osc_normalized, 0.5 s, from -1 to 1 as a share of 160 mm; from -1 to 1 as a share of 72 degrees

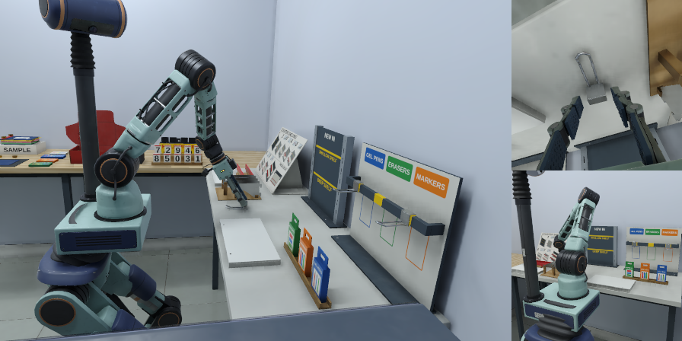R 448 243 44, 53 -8 -85, 16 99 0, 52. Base. Camera 233 -978 505, 20 94 -26, 98 -20 5

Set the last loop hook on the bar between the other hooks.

[0.001, -0.001, -0.007, 0.000, 0.000, 0.000, 0.82, 0.000, 0.000, 0.000]
